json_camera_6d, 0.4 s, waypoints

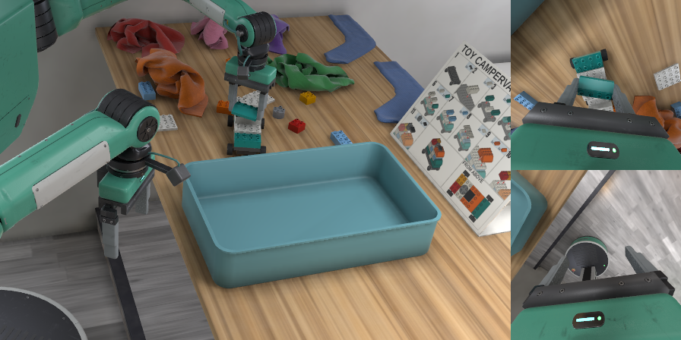R -208 93 1225, -10 81 57, -27 53 -80, 110. L -22 -144 1805, -11 82 57, -91 -31 27, 63. Base. Camera 1025, 10 -81 -57
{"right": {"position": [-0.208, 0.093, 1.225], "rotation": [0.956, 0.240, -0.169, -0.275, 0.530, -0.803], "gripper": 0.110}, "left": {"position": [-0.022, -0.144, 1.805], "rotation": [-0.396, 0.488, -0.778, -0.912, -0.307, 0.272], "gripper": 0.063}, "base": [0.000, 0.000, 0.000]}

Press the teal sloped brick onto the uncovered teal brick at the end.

{"right": {"position": [-0.208, 0.093, 1.226], "rotation": [0.956, 0.239, -0.170, -0.275, 0.531, -0.802], "gripper": 0.110}, "left": {"position": [-0.014, -0.107, 1.785], "rotation": [-0.006, 0.570, -0.822, -0.994, -0.090, -0.056], "gripper": 0.053}, "base": [0.000, 0.000, 0.000]}
